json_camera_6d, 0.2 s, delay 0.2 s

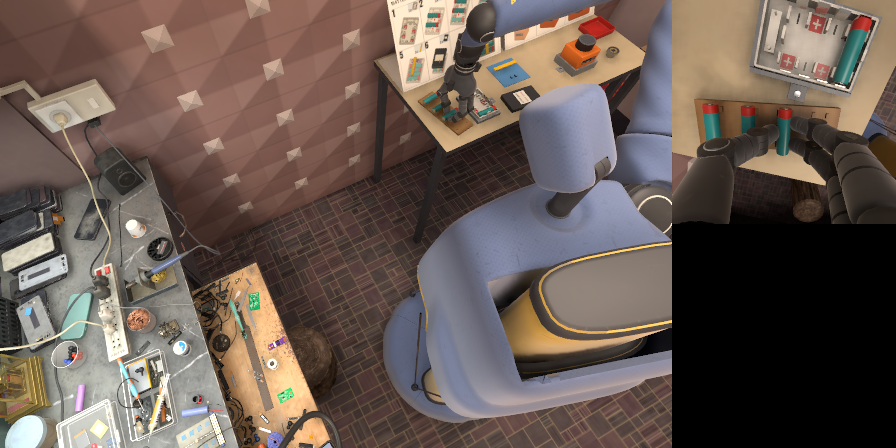R 388 -379 1327, 5 46 89, 60 70 -40, 12, tips 0 -18 176, 15 17 178, -15 17 178. Base. Camera 1849, -6 -47 -88
{"arm": {"position": [0.388, -0.379, 1.327], "rotation": [0.800, -0.550, 0.241, 0.598, 0.696, -0.397], "gripper": 0.012, "thumb": [0.000, -0.018, 0.176], "index": [0.015, 0.017, 0.178], "middle": [-0.015, 0.017, 0.178]}, "base": [0.000, 0.000, 0.000]}

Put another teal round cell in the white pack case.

{"arm": {"position": [0.389, -0.388, 1.311], "rotation": [0.800, -0.550, 0.240, 0.598, 0.696, -0.397], "gripper": 0.000, "thumb": [0.000, -0.006, 0.171], "index": [0.015, 0.007, 0.174], "middle": [-0.015, 0.007, 0.174]}, "base": [0.000, 0.000, 0.000]}
